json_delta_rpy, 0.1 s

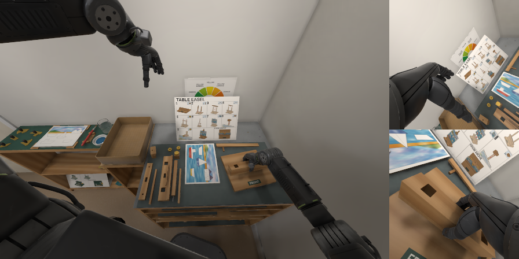R 555 -161 53, -18 -10 -98, 85 48 -20, 39, tips 13 14 105, 18 65 105, 3 65 105, -10 64 102, -23 64 92. L 498 274 530, 0 0 -100, -100 0 0, 81, tips 13 10 103, 18 -89 104, 3 -90 105, -11 -90 102, -24 -88 86. Base. Head 17 46. Camera 132 24 723, 66 20 -72, 29 -96 0

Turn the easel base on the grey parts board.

{"right": {"grip": 0.24, "thumb": {"thumb_x": 3.0, "thumb_y": 26.6, "thumb_z": -15.1}, "index": {"index_x": -1.0, "index_y": -15.7, "index_z": -6.0}, "middle": {"middle_x": 0.0, "middle_y": -8.4, "middle_z": -3.1}, "ring": {"ring_x": 0.0, "ring_y": -4.3, "ring_z": -0.1}, "little": {"little_x": 0.8, "little_y": 2.0, "little_z": 0.0}}}
